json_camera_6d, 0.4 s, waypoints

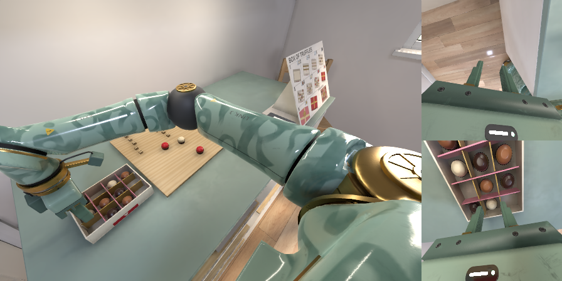R -313 171 401, -1 75 66, 77 43 -47, 37. L -519 275 220, 0 74 67, 94 -23 25, 38. Base. Head -46 42. Camera 1240, 0 -75 -66
{"right": {"position": [-0.313, 0.171, 0.401], "rotation": [0.633, -0.510, 0.583, 0.774, 0.426, -0.468], "gripper": 0.037}, "left": {"position": [-0.519, 0.275, 0.220], "rotation": [-0.340, -0.627, 0.700, 0.940, -0.230, 0.251], "gripper": 0.038}, "base": [0.000, 0.000, 0.000], "head": [-0.810, 0.727]}

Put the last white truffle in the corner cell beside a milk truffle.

{"right": {"position": [-0.289, 0.129, 0.409], "rotation": [0.632, -0.510, 0.584, 0.775, 0.427, -0.467], "gripper": 0.038}, "left": {"position": [-0.519, 0.275, 0.220], "rotation": [-0.340, -0.627, 0.701, 0.940, -0.230, 0.251], "gripper": 0.038}, "base": [0.000, 0.000, 0.000], "head": [-0.808, 0.727]}
